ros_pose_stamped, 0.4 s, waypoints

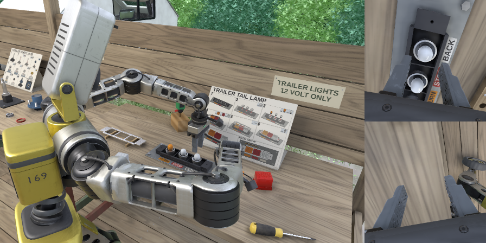R 413 -297 894, 1 0 -100, -91 -42 -1, 54. L 534 3 918, 0 0 -100, -91 -42 0, 40. Base. Camera -74 -746 1514, 51 73 -44, 83 -56 3
right_pose: {position: {x: 0.4133, y: -0.2969, z: 0.8938}, orientation: {x: -0.843, y: 0.538, z: -0.001, w: 0.003}}
right_gripper: {position: 0.0542}
left_pose: {position: {x: 0.5338, y: 0.0028, z: 0.9179}, orientation: {x: -0.842, y: 0.539, z: 0.001, w: 0.001}}
left_gripper: {position: 0.0400}
base: {forward: 0.0000, left: 0.0000, turn_left: 0.000}

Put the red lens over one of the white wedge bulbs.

right_pose: {position: {x: 0.4140, y: -0.2959, z: 0.8939}, orientation: {x: -0.843, y: 0.537, z: -0.001, w: 0.003}}
left_pose: {position: {x: 0.5339, y: 0.0037, z: 0.9180}, orientation: {x: -0.842, y: 0.539, z: 0.001, w: 0.001}}
base: {forward: 0.0115, left: 0.0001, turn_left: 0.096}
